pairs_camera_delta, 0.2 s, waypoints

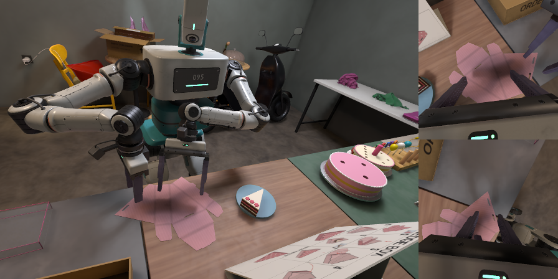R -237 163 634, -15 81 57, -58 -54 62, 56. L -95 166 671, -12 99 7, -99 -11 -8, 128. Base. Camera 581, 14 -82 -55

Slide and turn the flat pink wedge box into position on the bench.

R: position x=+0 y=+0 z=+0 rotation rx=-0.1 ry=+0.0 rz=-0.1 | L: position x=+1 y=+8 z=+1 rotation rx=+0.0 ry=+0.1 rz=+0.2 | base forward=+0 left=+0 turn_left=+0.0
